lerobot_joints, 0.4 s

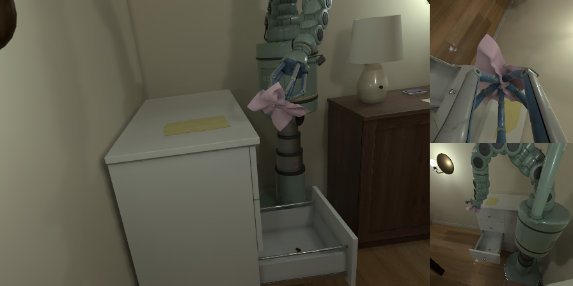R joints -43 17 -8 30 58 -13 61, 558 273 676, 78 0 -63, 29 -88 36, 6, tips 0 -8 189, 9 -3 189, 5 7 189, -6 8 189, -9 -3 189. Torso joints 283. Camera 1360 754 910, -68 -65 -35, -65 75 -12
{"j1.pos": -43.4, "j2.pos": 17.0, "j3.pos": -8.3, "j4.pos": 30.1, "j5.pos": 57.8, "j6.pos": -12.8, "j7.pos": 61.3, "grip.pos": 3, "thumb_x.pos": 0.0, "thumb_y.pos": -8.2, "thumb_z.pos": 189.2, "index_x.pos": 9.3, "index_y.pos": -3.0, "index_z.pos": 188.6, "middle_x.pos": 5.3, "middle_y.pos": 7.3, "middle_z.pos": 188.9, "ring_x.pos": -5.7, "ring_y.pos": 7.8, "ring_z.pos": 188.9, "little_x.pos": -8.9, "little_y.pos": -2.9, "little_z.pos": 188.9, "t1.pos": 283.3}

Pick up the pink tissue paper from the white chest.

{"j1.pos": -49.4, "j2.pos": 20.1, "j3.pos": -4.2, "j4.pos": 29.4, "j5.pos": 46.9, "j6.pos": -14.2, "j7.pos": 75.0, "grip.pos": 7, "thumb_x.pos": 0.0, "thumb_y.pos": 7.4, "thumb_z.pos": 181.9, "index_x.pos": -13.6, "index_y.pos": 3.9, "index_z.pos": 177.5, "middle_x.pos": -9.6, "middle_y.pos": -12.6, "middle_z.pos": 177.0, "ring_x.pos": 8.4, "ring_y.pos": -12.3, "ring_z.pos": 177.6, "little_x.pos": 14.0, "little_y.pos": 4.1, "little_z.pos": 177.4, "t1.pos": 283.3}
